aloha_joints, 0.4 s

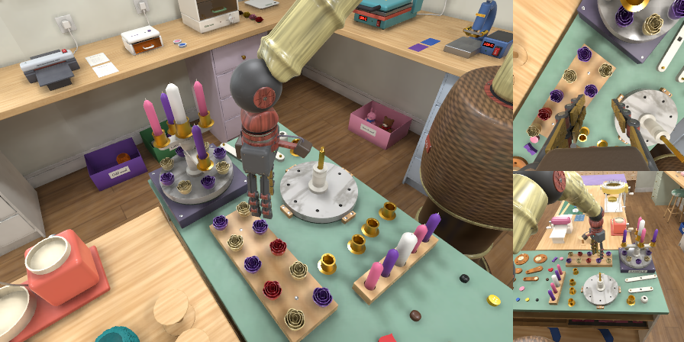R joints -35 40 20 71 0 49 35, 603 403 131, 0 -1 -100, 0 -100 1, 55. Torso joints 276. Camera 468 812 639, 25 -67 -70, -96 -28 -7
[-0.615, 0.694, 0.354, 1.244, -0.006, 0.852, 0.619, 0.42, 0.276]

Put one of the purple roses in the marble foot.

[-0.625, 0.824, 0.363, 1.154, -0.003, 0.788, 0.628, 0.42, 0.276]
